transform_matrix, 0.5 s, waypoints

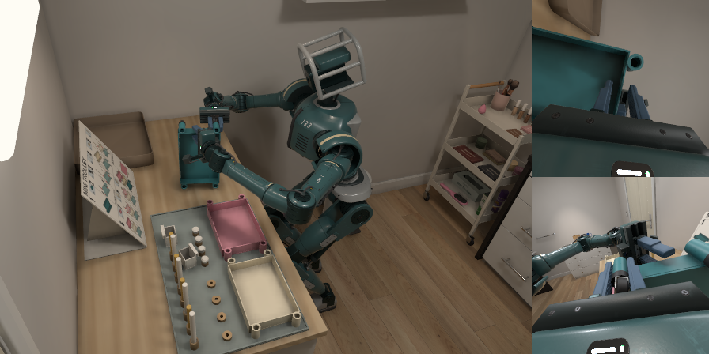R 452 39 262, 6 100 1, 100 -6 0, 24. L 525 47 252, 29 -95 -7, -3 -8 100, 28. Base. Camera 592 1320 1049, -20 -76 -61, -98 21 7
right matrix: -0.004 0.998 0.056 0.452 -0.013 -0.056 0.998 0.039 1.000 0.003 0.013 0.262; gripper: 0.024
left matrix: 0.955 -0.034 0.295 0.525 0.291 -0.079 -0.953 0.047 0.056 0.996 -0.065 0.252; gripper: 0.028
base: 0.000 0.000 0.000

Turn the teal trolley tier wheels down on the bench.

right matrix: -0.011 0.998 0.056 0.452 -0.014 -0.056 0.998 0.039 1.000 0.011 0.014 0.263; gripper: 0.000
left matrix: 0.955 -0.033 0.295 0.524 0.291 -0.082 -0.953 0.030 0.056 0.996 -0.069 0.251
